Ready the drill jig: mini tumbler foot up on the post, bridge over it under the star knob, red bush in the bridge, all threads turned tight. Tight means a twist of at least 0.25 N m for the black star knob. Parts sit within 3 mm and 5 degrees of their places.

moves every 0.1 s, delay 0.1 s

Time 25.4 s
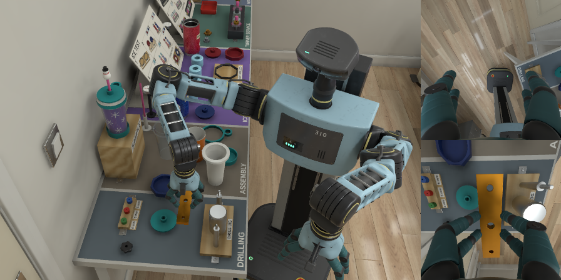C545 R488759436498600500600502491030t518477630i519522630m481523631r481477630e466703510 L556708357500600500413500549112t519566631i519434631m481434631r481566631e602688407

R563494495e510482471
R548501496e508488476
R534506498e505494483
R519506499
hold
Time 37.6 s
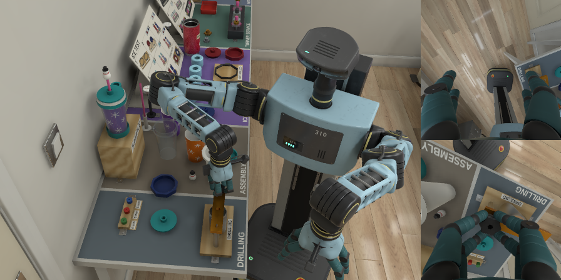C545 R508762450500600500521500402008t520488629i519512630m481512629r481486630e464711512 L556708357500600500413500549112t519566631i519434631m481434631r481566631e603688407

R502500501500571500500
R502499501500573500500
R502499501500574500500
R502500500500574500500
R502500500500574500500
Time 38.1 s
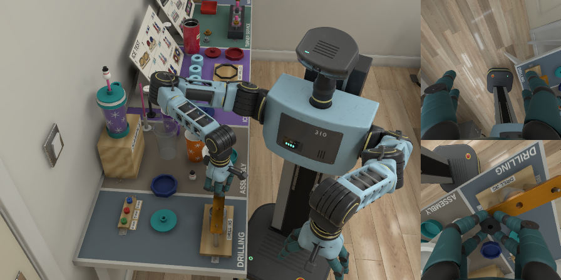C545 R508762450500600501431501427008t520488629i519512630m481512629r481486630e464711512 L555708357500600500413500549112t519566631i519434631m481434631r481566631e603688407

R503499500500574501500
R503499500500574501500
R502500500500574501500
R502500500499574500500
R502499500499574500500
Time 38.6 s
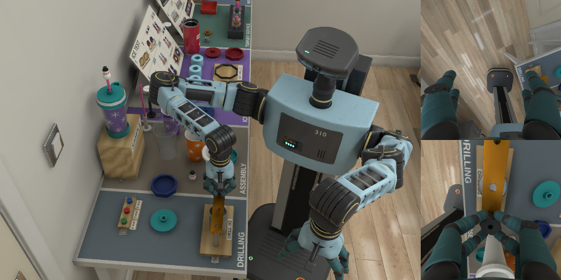C545 R508762450500600501401500510008t520488629i519513630m481512629r481487630e464711512 L555708357500600500413500549112t519566631i519434631m481434631r481566631e603688407

R502499499500574500500
R502500499500574500500
R502500499500574500500
R502500499500574500500
R502500499500574500500
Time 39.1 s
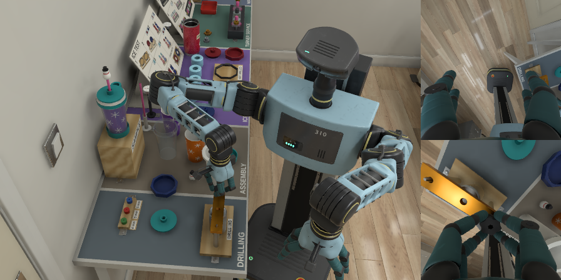C545 R508762450501600500466500594008t520488629i519513630m481512629r481487630e464711512 L556708357500600500413500549112t519566631i519434631m481434631r481566631e603688407

R502500499500574500500
R501500499500574500500
R501499499500574500500
R501499499500574500500
R501500499500574500500
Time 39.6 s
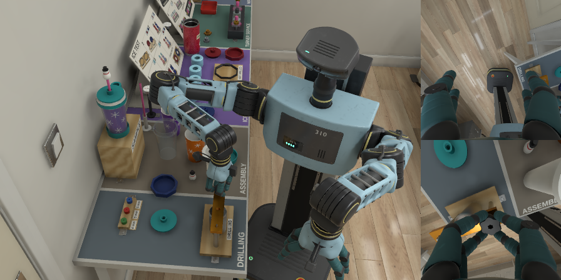C545 R508762450500600499553500585008t520488629i519513630m481512629r481487630e464711512 L556708357500600500413500549112t519566631i519434631m481434631r481566631e603688407

R501500500500574500500
R501500500500574500500
R501499500500574500500
R501500500500574500500
R501500500500565499500
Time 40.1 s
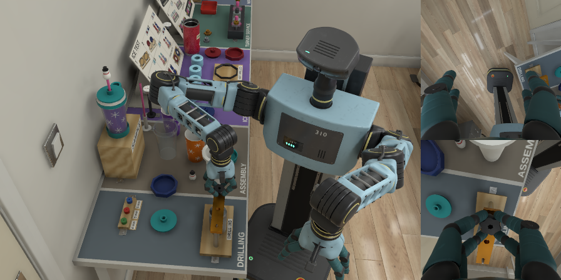C545 R508763450499600500599501488008t520488629i519513630m481512629r481487630e464710512 L556708357500600500413500549112t519566631i519434631m481434631r481566631e603688407

R501500500500544499500
hold
R501500500500509500500
hold
hold
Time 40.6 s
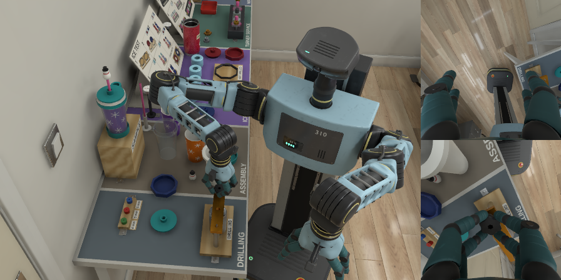C545 R508763450500600500582500443008t520488629i519513630m481512629r481487630e464710512 L556708357500600500413500549112t519566631i519434631m481434631r481566631e603688407

hold
R501500501500499500500
R501500501500497500500t499504499i500489495m500490496r500512495
R501500501500494500500t499497501i500499499m500501500r500501499
R501500501500488500500t499490502i500509501m500510502r500492501
R501500501500470500500t499489502i500511501m500512502r500490501e500499500
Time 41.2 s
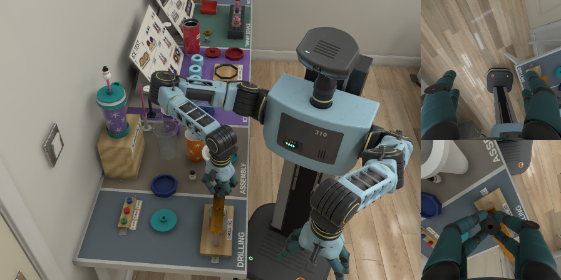C545 R508763450500600500584500446011t520486629i519514630m481513629r481485630e464711512 L556708357500600500413500549112t519566631i519434631m481434631r481566631e603688407

R501500501500450500500t499489502i500511501m500512502r500490501
R501499500500435500500t499495501
R501499500500428500500t499499500i500502500m500502500r500498500
R501499500500426500500
R501499501500425500500i500499500m500499500e500502499
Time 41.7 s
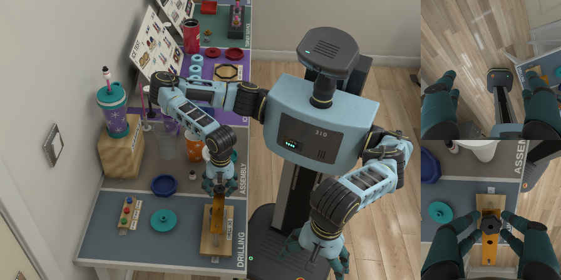C545 R508763450500600500599500517033t519476631i519525631m481525631r481476631e464712512 L556708357500600500413500549112t519566631i519434631m481434631r481566631e603688407

R501499501499425500500t500501500
R501499501499425500500
R501499501499425500500
R501500501500425501500e500502497
R501500501500425501500
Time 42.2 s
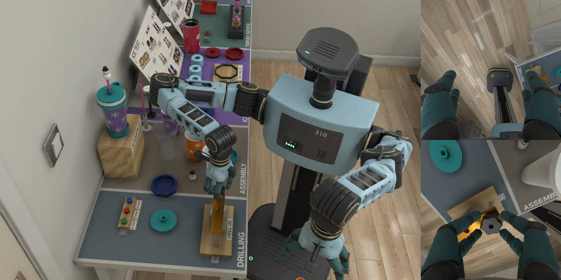C545 R508762450501600500545500589031t519477631i519524631m481524631r481476631e464713512 L556708357500600500413500549112t519566631i519434631m481434631r481566631e602688407

R502500501500425501500
R502499501500425500500
R501499501500425500500e500501499
R501499500500425500500
R501500500500425500500
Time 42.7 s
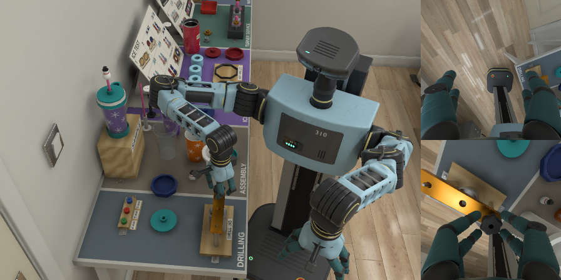C545 R508762450500600500437500578031t519477631i519524631m481524631r481476631e463714511 L556708357500600500413500549112t519566631i519434631m481434631r481566631e602688407

R501499501500425500500
R501499501500425500500
R501499501500425500500e500501499
R501500501500425500500
R501499500500425500500
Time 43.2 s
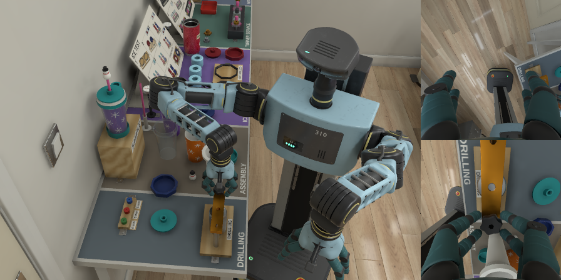C545 R508762450500600500401500485031t519477631i519524631m481524631r481476631e463715511 L556708357500600500413500549112t519566631i519434631m481434631r481566631e602688407

R501499500500425500500
R500499500500425500500
R501500501500425500500e500501500
R501500501500425500500
R501499501500429500500
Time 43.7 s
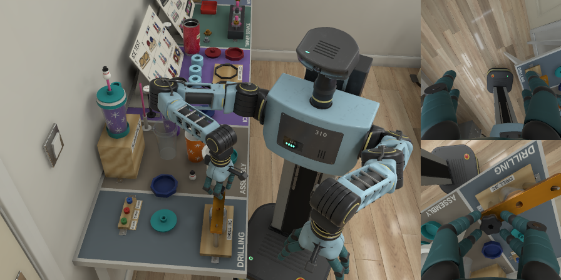C545 R508762450500600500464500407031t519477631i519524631m481524631r481476631e463716511 L556708357500600500413500549112t519566631i519434631m481434631r481566631e602688407

R501499501500448500500
hold
hold
hold
hold
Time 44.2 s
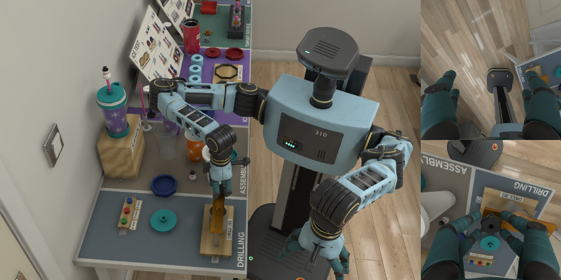C545 R508762450500600500518500402031t519477631i519524631m481524631r481476631e463717511 L556708357500600500413500549112t519566631i519434631m481434631r481566631e602688407

hold
Rt500511500i500488500m500488500r500512500
R501499500500501500500t500504499i500495499m500494499r500506499
R501499500500503500500t500504500i500497500m500496500r500504500
R501499500500505500500t500505500i500495500m500499500r500505500
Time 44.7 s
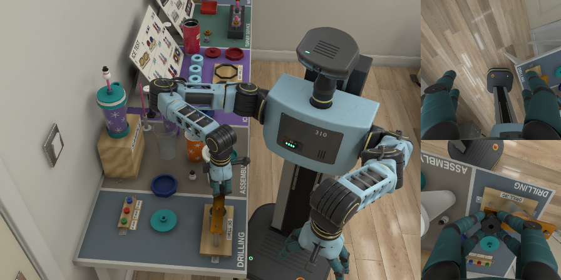C545 R508762450500600500518500402020t519482631i519518631m481518631r481482631e463717511 L556708357500600500413500549112t519566631i519434631m481434631r481566631e602688407

R501500501500510500500t500504500i500496500m500500501
R501500501500518500500t500500499i500495500m500499500r500505500
R501500501500535500500t500505498i500493497m500492497r500507497
R501500500500552500500t500511496i500486494m500483493r500513494
R501500500500565500500t500514495i500482492m500480491r500517492e501496499
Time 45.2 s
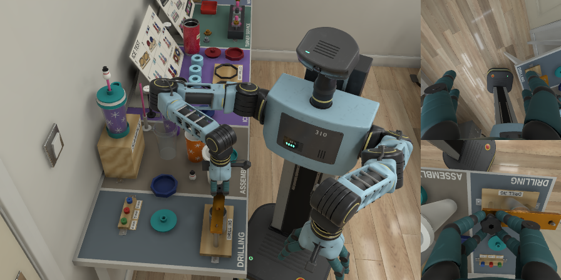C545 R508762450500600500484500401014t519485631i519515631m481516631r481486631e463717511 L556708357500600500413500549112t519566631i519434631m481434631r481566631e602688407

R501499500500571500500t500513494i500481491m500480491r500519491
R501499501500573500500
R501499501500573500500
R501499501500574500500t499512495e501496500
R501499501500574500500
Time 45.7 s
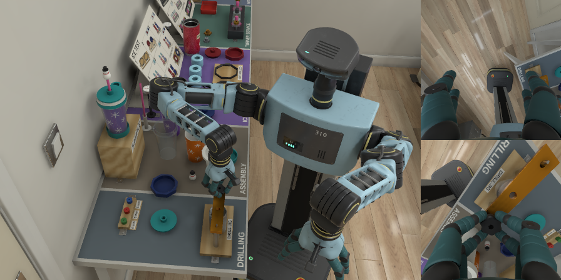C545 R508763450500600500408501460012t519487630i519514630m481515630r481487630e463716511 L556708357500600500413500549112t519566631i519434631m481434631r481566631e602688407

R501499501500574500500
R501499501500574500500
R501499501500574500500e501496500
R501499501500574500500
R501499501500574500500
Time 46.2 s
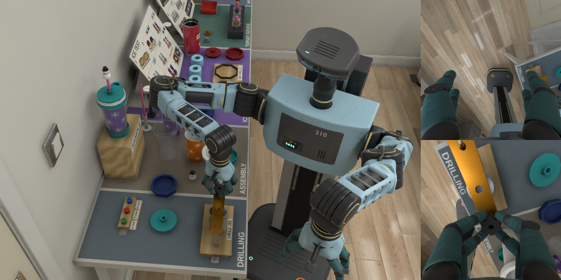C545 R508763450501600500418501558011t519487630i519514630m481515630r481487630e463714512 L556708357500600500413500549112t519566631i519434631m481434631r481566631e602688407

R501499501500574500500
R501499501500574500500e501496499
R501499501500574500500
R501499501501574500500
R501499501501573500500
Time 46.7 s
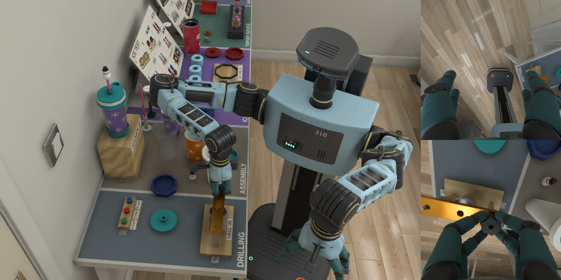C545 R508763450500600499497501600011t519487630i519514630m481515630r481487630e464713512 L556708357500600500413500549112t519566631i519434631m481434631r481566631e602688407

R501499501501573500500e501495498
R501499501500574500500
R501499501500574500500
R501499501500574500500
R501499501500574500500e501495500
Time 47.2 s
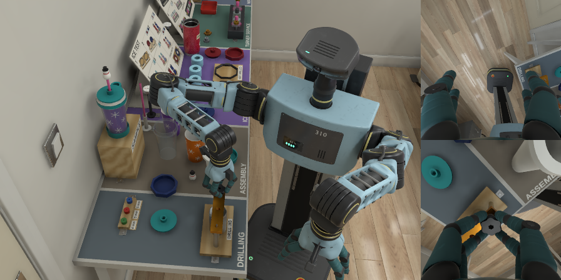C545 R508763450500600500589500546011t519487630i519514630m481515630r481487630e464712512 L556708357500600500413500549112t519566631i519434631m481434631r481566631e603688407

R501499501500574500500
R501499501500574500500
R501499501500570500500
R501499501500551500500
R501499501500529500500
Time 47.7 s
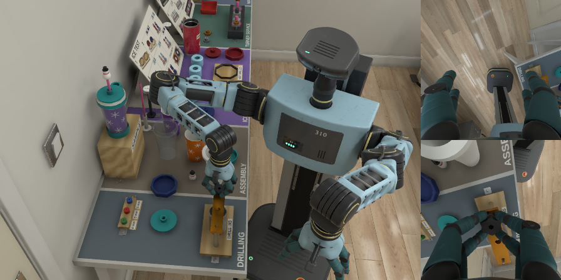C545 R508763450500600500589500453011t519487630i519514630m481515630r481487630e464711512 L556708357500600500413500549112t519566631i519434631m481434631r481566631e602688407

hold
Rt499507498i501487495m501487495r501513495
Ri501487495m501487495r501513495
Ri501487495m501487495r501513495
Rt500504499i500493498m500493498r500507498
R501499501500498500500t500501500i500499500m500499500r500501500
R501499501500496500500t500498500i500502500m500502500r500498500
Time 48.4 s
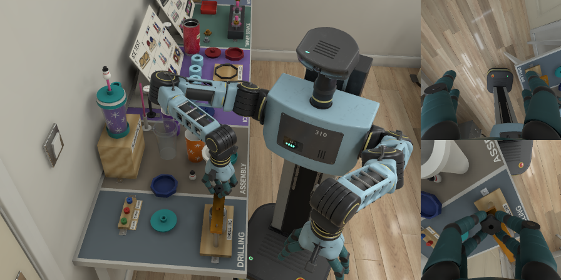C545 R508763450500600500583500445014t519485631i519515631m481516631r481486631e464711512 L556708357500600500413500549112t519566631i519434631m481434631r481566631e602688407

R501500501500493500500t500496499i500504499m500504499r500496499
R502500501500480500500t500493499i500507499m500507499r500492499
R502499500500459500500t500493500i500508500m500508500r500491500e500499498
R501499500500441500500i500505501m500505501
R501499500500431500500m500501501r500498501
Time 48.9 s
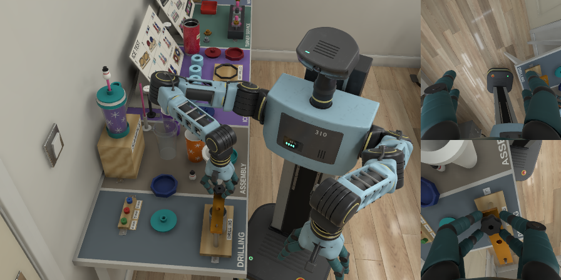C545 R508763450500600500598500479030t519477630i519523631m481524631r481477631e464711512 L556708357500600500413500549112t519566631i519434631m481434631r481566631e603688407

R501500501500427501500
R501500501500426501500e500502498
R501499501500425500500
R501499500500425500500
R501499500500425500500
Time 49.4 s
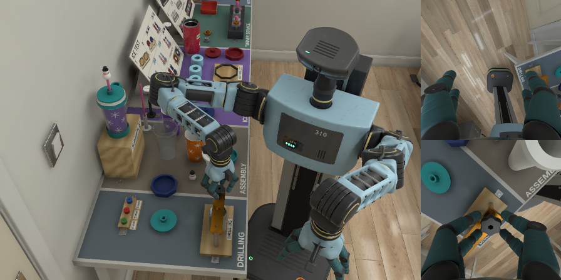C545 R508763450500600500576500565031t519477631i519524631m481523631r481477631e464712512 L556708357500600500413500549112t519566631i519434631m481434631r481566631e603688407

R501500500499425500500e500502499
R501500501499425500500
R501499501500425500500
R501499501500425500500
R501499501500425500500
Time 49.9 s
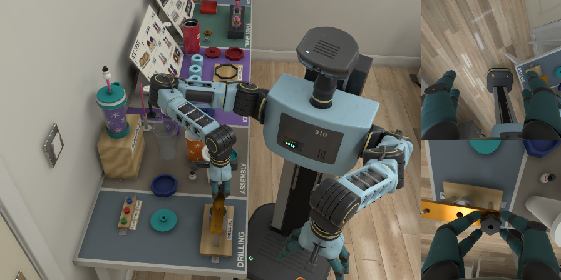C545 R508763450500600500482500598031t519477631i519524631m481523631r481477631e464713512 L556708357500600500413500549112t519566631i519434631m481434631r481566631e603688407

R501500500499425500500e500503499
R501500501499425500500
R501499501499425500500
R501499501500425500500
R501499500500425500500e500501498
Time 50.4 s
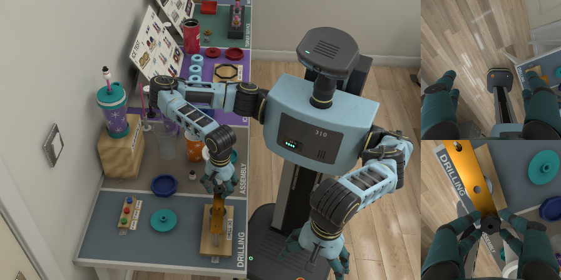C545 R508763450500600500403500524031t519477631i519524631m481523631r481477631e463715512 L556708357500600500413500549112t519566631i519434631m481434631r481566631e603688407

R501500500500425500500
R501500500500425500500
R501500501500425500500
R501499501500425500500e500502498
R501499501500425500500
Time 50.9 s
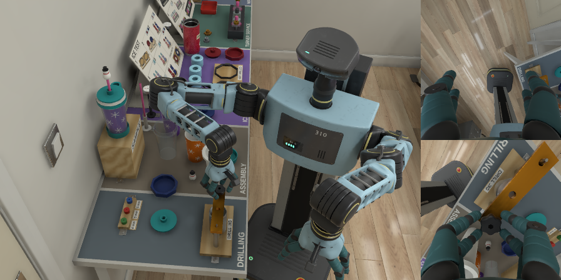C545 R508763450500600501430501428031t519477631i519524631m481523631r481477631e463716511 L556708357500600500413500549112t519566631i519434631m481434631r481566631e602688407

R501499500500425500500
R501500500500425500500
R501500500500438500500e500501498
R502500501500460500500
hold
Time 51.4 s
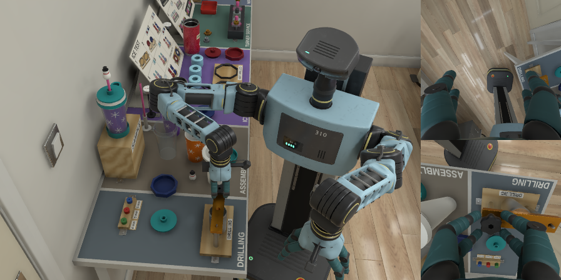C545 R508763450500600500515500401031t519477631i519524631m481523631r481477631e463717511 L556708357500600500413500549112t519566631i519434631m481434631r481566631e602688407

hold
hold
hold
Rt500505501i500494500m500493500r500507500
R501499500500501500500t500511501i500488500m500489500r500511500
R501499500500503500500t500504500i500496499m500497499r500503499
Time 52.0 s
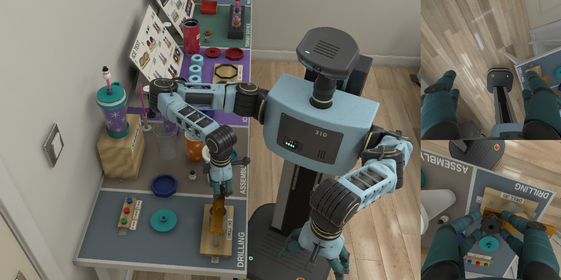C545 R508763450500600500521500402026t519479631i519521631m481520631r481480632e463717511 L556708357500600500413500549112t519566631i519434631m481434631r481566631e602688407

R501499501500505500500t500504498i500492497m500492497r500508497
R501500501500510500500t500506497i500487495m500486494r500515494
R501499501500518500500t500508497i500486495m500485494r500516494
R501499501500535500500i500487495
R501499501500552500500m500487495
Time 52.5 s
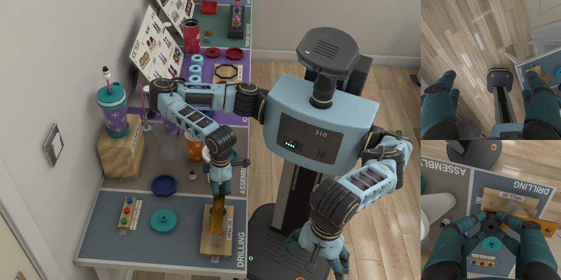C545 R508763450500600501507500400013t519486630i519515630m481515630r481485630e463717511 L556708357500600500413500549112t519566631i519434631m481434631r481566631e602688407

R501499501500565500500i500487495r500514494
R501499501500571500500t499507497i500485494m500485494r500516493e501496500
R501499501500573500500t499508497i500483493m500483493r500518492
R501499501500574501500t499509496i500482492m500482492r500519491
R501499501500574501500
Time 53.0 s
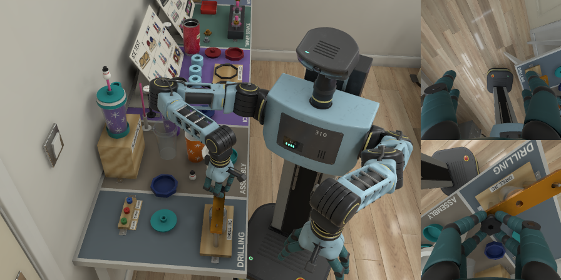C545 R508763450501600501433501425012t519486630i519515630m481514630r481485630e463716511 L556708357500600500413500549112t519566631i519434631m481434631r481566631e602688407

R501499501500574501500e501495499
R501499501500574500500
R501499501500574500500
R501499501500574500500
R501499501500574500500
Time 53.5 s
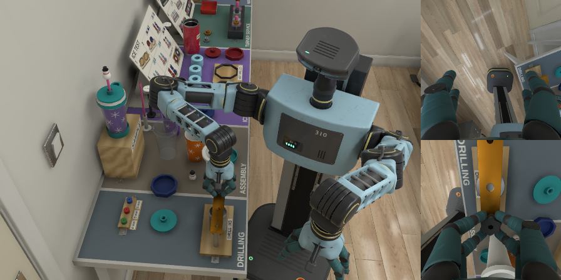C545 R508763450500600500402500518012t519486629i519514630m481514630r481485630e463715511 L556708357500600500413500549112t519566631i519434631m481434631r481566631e602688407

R501499501500574501500e501495499
R501499501500574501500
R501499501500574501500
R501499501500575500500
R501499501500575500500
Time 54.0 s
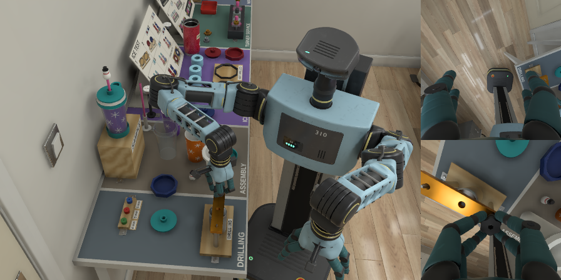C545 R508763450500600500475500597012t519486629i519514630m481514630r481485630e464714512 L556708357500600500413500549112t519566631i519434631m481434631r481566631e602688407

R501499501500574500500e501495500
R501499501500574500500
R501499501500574500500
R501499501500574500500
R501499501500574500500
